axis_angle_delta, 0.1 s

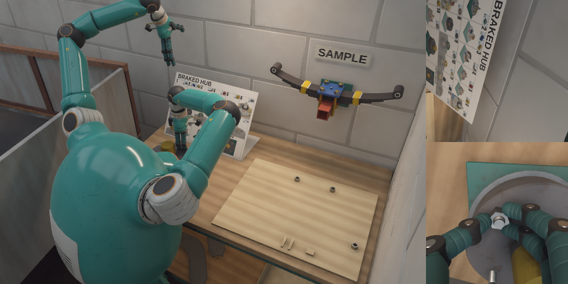R 361 170 117, 0 0 -100, -73 -69 0, 9, tips 0 -14 145, 12 13 146, -12 11 146. L 517 356 439, 48 10 -87, 76 44 47, 126, tips 0 86 138, 12 -85 140, -12 -86 139. Base. Camera -316 -777 1010, 53 60 -61, 73 -68 -4

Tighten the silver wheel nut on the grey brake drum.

right position: 0.1 0.0 0.0; gripper: 0.9; thumb: 0.0 -0.2 0.0; index: 0.0 0.2 0.0; middle: 0.0 0.2 0.0
left position: 0.0 0.0 0.0; thumb: 0.0 0.0 0.0; index: 0.0 0.1 0.1; middle: 0.0 0.0 0.0
